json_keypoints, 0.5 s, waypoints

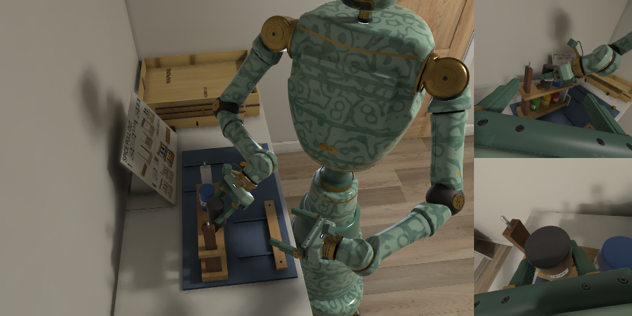R 471 -213 251, 73 -38 -57, -46 -89 0, 53. L 455 19 330, 0 -99 -11, -100 0 -1, 110. Base. Camera 1071 305 1250, -58 -41 -70, -55 84 -3
{"right": {"points": [383.2, -167.7, 320.2, 487.3, -180.3, 251.4, 453.8, -245.2, 251.4]}, "left": {"points": [454.7, 138.8, 343.1, 390.0, 19.3, 329.8, 520.0, 19.6, 330.5]}, "base": [0.0, 0.0, 0.000]}

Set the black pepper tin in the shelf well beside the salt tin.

{"right": {"points": [397.2, -188.0, 303.8, 499.2, -204.9, 235.1, 470.3, -261.0, 235.0]}, "left": {"points": [454.3, 139.0, 343.3, 389.6, 19.6, 330.0, 519.6, 19.8, 330.7]}}
